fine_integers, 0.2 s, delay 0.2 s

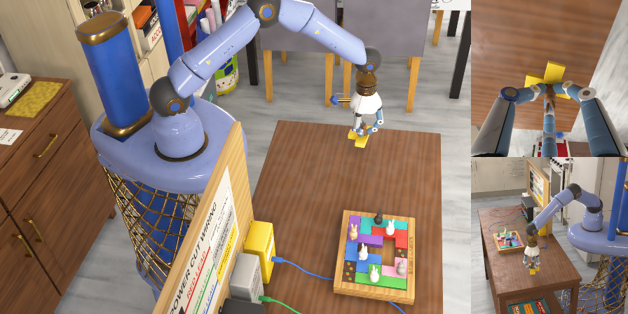R 430 409 76, 0 0 -100, 0 100 0, 13, tips 0 -14 145, 13 8 145, -13 7 145. Base. Camera 978 -703 1122, -52 52 -68, 77 63 -11
42990,40928,7632,17,31376,24,1320,0,-1405,14484,1288,762,14517,-1291,720,14481,0,0,0

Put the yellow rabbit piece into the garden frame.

44621,38743,10309,-228,31432,-17,2589,0,1382,12637,-2192,-1270,11429,2163,-1181,11503,5,-10,0
